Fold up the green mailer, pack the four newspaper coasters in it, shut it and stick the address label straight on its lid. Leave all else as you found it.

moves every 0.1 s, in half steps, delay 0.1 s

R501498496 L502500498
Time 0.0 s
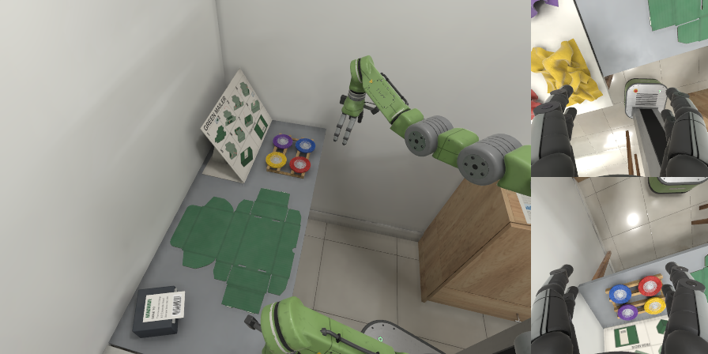C550 R577702482500600500446500416126t518426647i518574647m482574647r482426647e613650414 L507703288500600500554500584126t518574647i518426647m482426647r482574647e577664267

R496500509507496503500t500506500i500494500m500494500r500506500 L504502509501516504500
R483502528518492509500t500512500i500489500m500489500r500511500 L510508529502540510500
R472500542528490515500t500511500i500489500m500489500r500511500 L514512548503562516500
R466498552534490518500t500509499i500490499m500490499r500510499 L516516560502576518500
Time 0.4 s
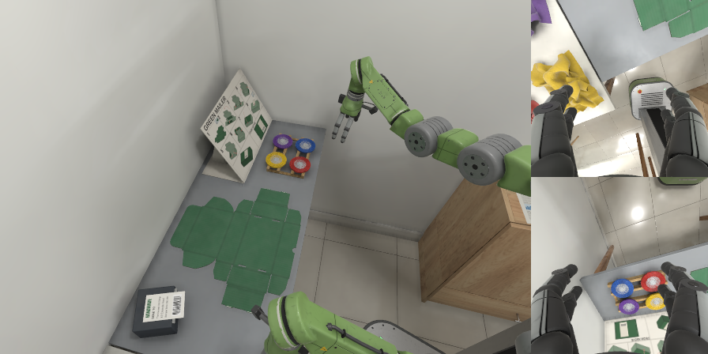C550 R574703487496600508449505414114t518435647i518565647m482565647r482435647e613650414 L508704293495600501570503572126t518574647i518426647m482426647r482574647e579667268

R461488561541490520500t500506500i500489500m500489500r500511500 L518518568499588516500
R454480566545492521500t500505500i500489500m500489500r500511500 L519520574497596517500
R454468573552494524500t500505500i500488500m500488500r500512500 L518520578495602515500
R455452579558496525500t500507500i500489500m500489500r500511500 L519522582491608514500
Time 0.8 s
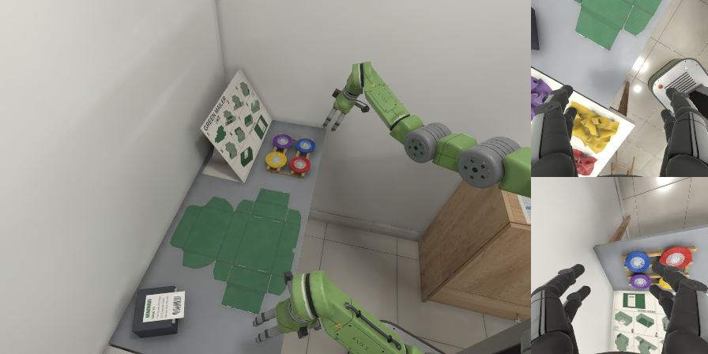C550 R565700502481591536453523415093t518443647i518552647m482552647r482448647e613654412 L511708308485599506598515512126t518574647i518426647m482426647r482574647e582677269

R467448570555498521500t500508500i500489500m500489500r500511500 L517518574490596510500
R481450555546500517500t500508500i500488500m500488500r500512500 L514514556491574506500
R492452542540502514500t500509500i500488500m500488500r500512500 L511512545492562502500
R496444542541502510500t500509500i500488500m500488500r500512500 L511510543492558500500
